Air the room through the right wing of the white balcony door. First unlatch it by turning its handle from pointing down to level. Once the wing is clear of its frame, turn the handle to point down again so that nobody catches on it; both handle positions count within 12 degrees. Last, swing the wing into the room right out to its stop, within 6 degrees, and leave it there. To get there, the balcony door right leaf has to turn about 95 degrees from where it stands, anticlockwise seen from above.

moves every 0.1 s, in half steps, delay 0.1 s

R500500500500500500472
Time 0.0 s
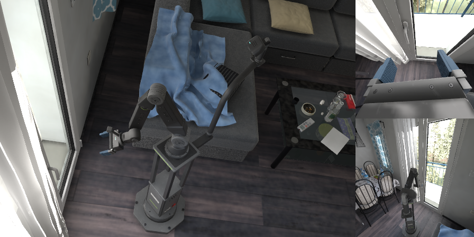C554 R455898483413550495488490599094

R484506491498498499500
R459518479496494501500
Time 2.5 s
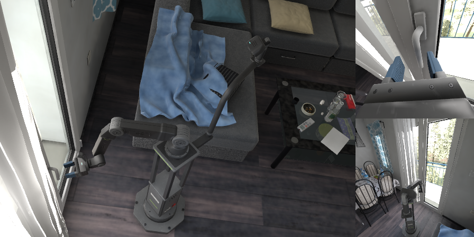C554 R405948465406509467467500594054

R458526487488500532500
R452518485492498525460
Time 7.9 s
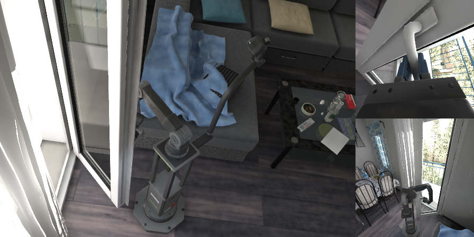C554 R482947514457528414445416499018

R556520536476486471500
R550518528476488469500
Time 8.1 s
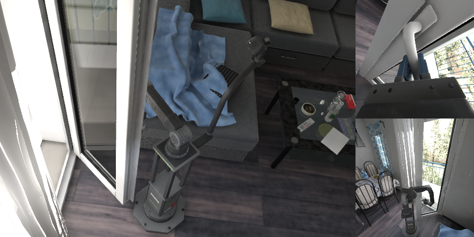C554 R489949519466523409438422503018

R542518520476490469500
R538516512477492467500
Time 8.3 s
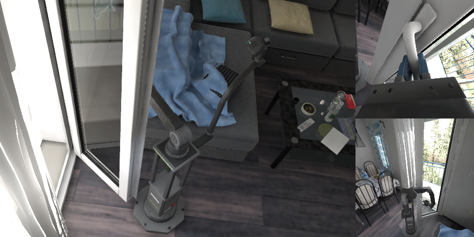C554 R494950523472518406430429507018

R532514504477494467500
R530514499477496467500
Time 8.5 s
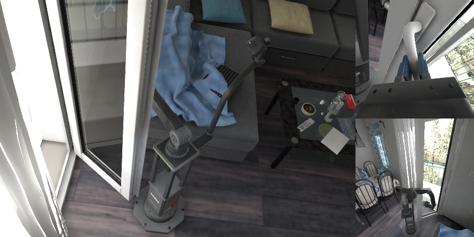C554 R497952525477512403422438511018

R527512494477496467500
R524510489477498467500
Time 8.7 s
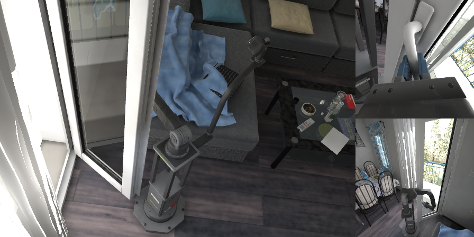C554 R500953525480506402416448515018

R523508486477498467500
R522506484477498467500
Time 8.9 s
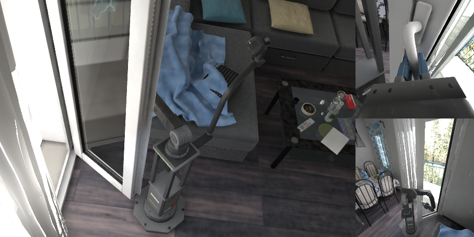C554 R502954524481500402410460518018

R522504484477498467500
R522504484477500467500
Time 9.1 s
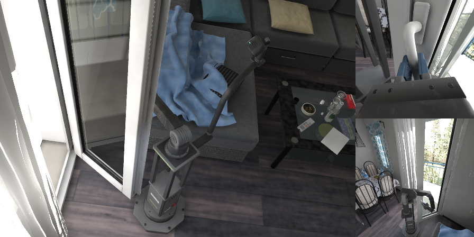C554 R504955523480493402406472521018

R521502486478500470500
R519500487483498476532
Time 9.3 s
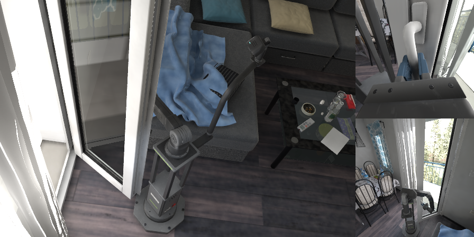C554 R506955522479487403404485523018

R513500492490498484500
hold
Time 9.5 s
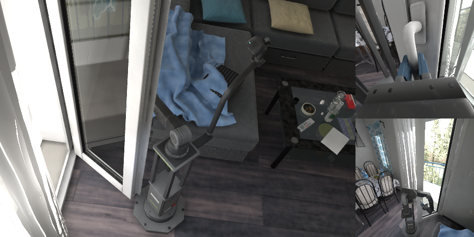C554 R508955521478482404403495523018

hold
R500500500
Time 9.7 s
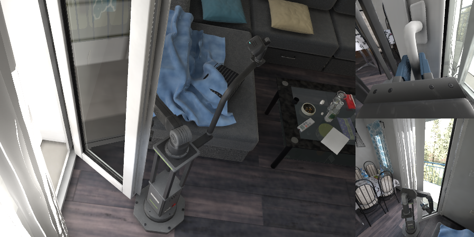C554 R508955520478481404403499523027

hold
hold
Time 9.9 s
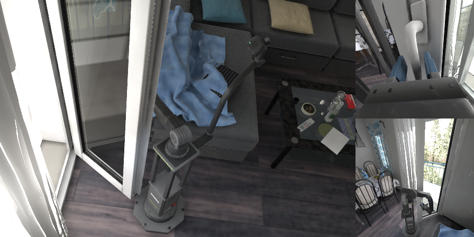C554 R509955520478481404403499523045

hold
hold
hold
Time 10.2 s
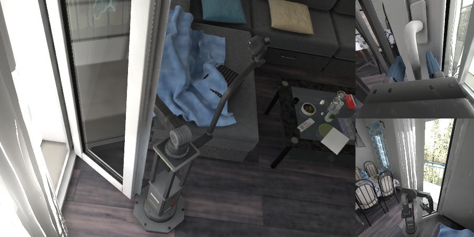C554 R508955520478482404403499523050

R509488532504500501500
R517476560510500501500
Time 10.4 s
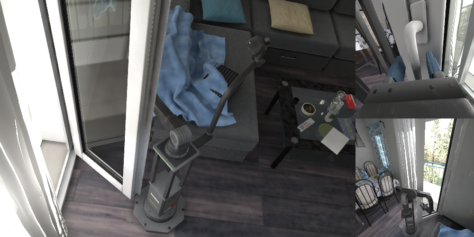C554 R509955520478482404403499522050

R519456560522500505500
R518438543532498506500
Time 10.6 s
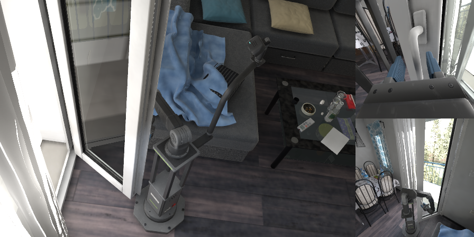C554 R511951528478486403403497523050

R519420527535496509500
R520410515532494512500
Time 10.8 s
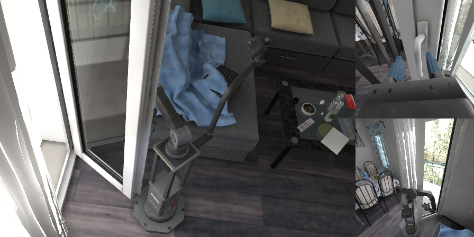C554 R513944532479498402403491521050

R523402505529494515500
R525396500527494515500
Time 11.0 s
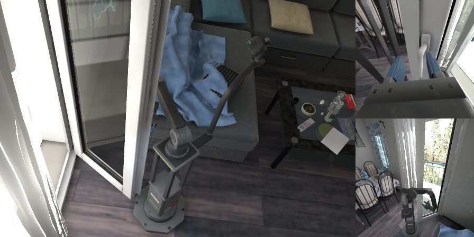C554 R515934533481509402403484518050

R526394491524492516500
R525394487524492516460
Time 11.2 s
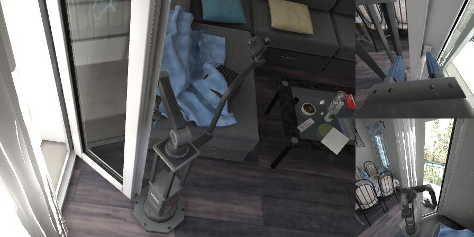C554 R518923533482518403404477514050

R526394483526494517460
R528396479526494519460
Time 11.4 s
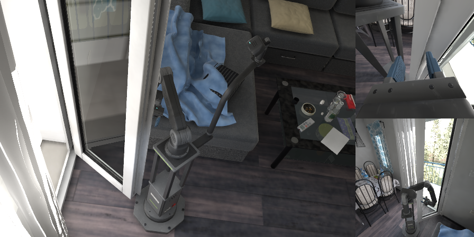C554 R520912531483526405405471509050

R527398473526492519500
R529398469524492518460
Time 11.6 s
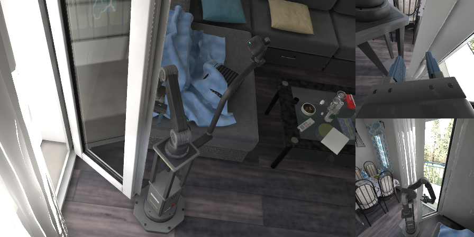C554 R523901528483534408407464503044

R529400463526494519460
R528402458526494519500
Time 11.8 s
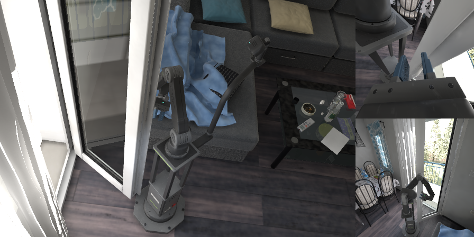C554 R526890525483542411410458497026

R527404454526492519500
R526406450527492521500
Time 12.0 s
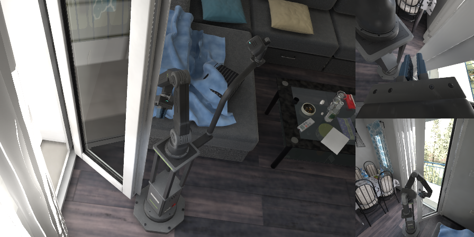C554 R529882521482548414412453492013

R524408443527492521500
R522412438527492521500
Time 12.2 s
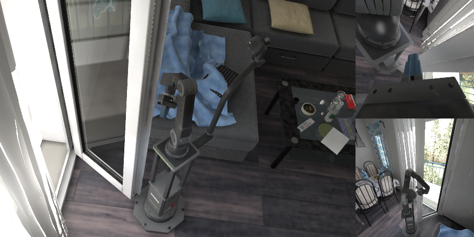C554 R532870515480558421417447483000

R518418428526492523500
R515424421526492525500
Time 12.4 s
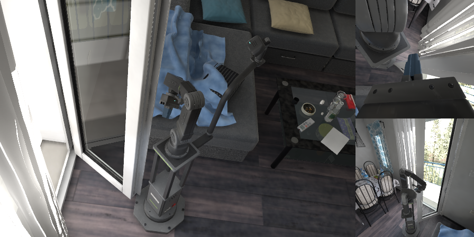C554 R534861508477564427422443475000

R506430414523490526500
R497434409519488527500
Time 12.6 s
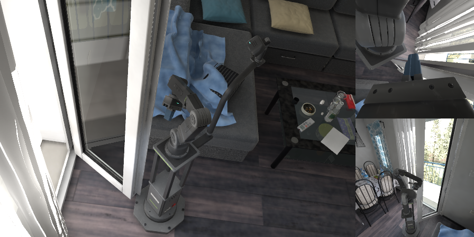C554 R536854499473569433428439466000

R478432416512486529500
R463422425504484528500
